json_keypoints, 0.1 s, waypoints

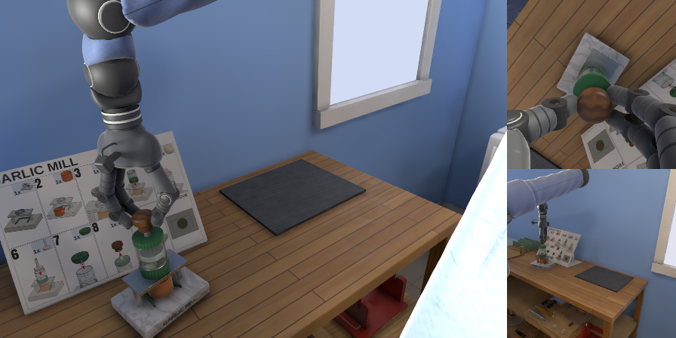R 613 305 220, 0 1 -100, 63 78 0, 30, tips 0 -25 175, 15 26 177, -15 27 177. Base. Camera 22 327 583, 82 -34 -45, -41 -91 -5
{"arm": {"points": [613.7, 304.1, 339.6, 597.7, 285.4, 219.6, 628.8, 324.0, 219.6], "thumb": [0.0, -25.5, 175.3], "index": [15.2, 26.3, 177.5], "middle": [-15.2, 26.9, 177.2]}, "base": [0.0, 0.0, 0.000]}

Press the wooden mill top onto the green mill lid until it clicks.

{"arm": {"points": [612.6, 303.7, 334.5, 601.9, 290.4, 214.4, 624.2, 318.2, 214.6], "thumb": [0.0, -18.4, 173.3], "index": [15.2, 20.3, 176.5], "middle": [-15.2, 20.9, 176.2]}}
